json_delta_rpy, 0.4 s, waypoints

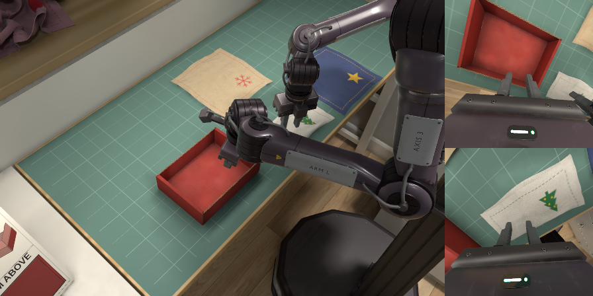R 348 36 57, 1 -2 -100, -51 -86 1, 30. L 365 278 118, 21 -6 -97, 28 -95 12, 30. Base. Camera -25 783 979, 39 -47 -79, -74 -67 3

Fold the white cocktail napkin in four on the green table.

{"right": {"position": {"x": 4.0, "y": 55.6, "z": -12.6}, "rotation": {"roll": -2.3, "pitch": -1.2, "yaw": 24.4}}, "left": {"position": {"x": -0.6, "y": 20.6, "z": -0.3}, "rotation": {"roll": 2.5, "pitch": -0.7, "yaw": -17.3}}, "base": {"forward": 0.0, "left": 0.1, "turn_left": 0.0}}
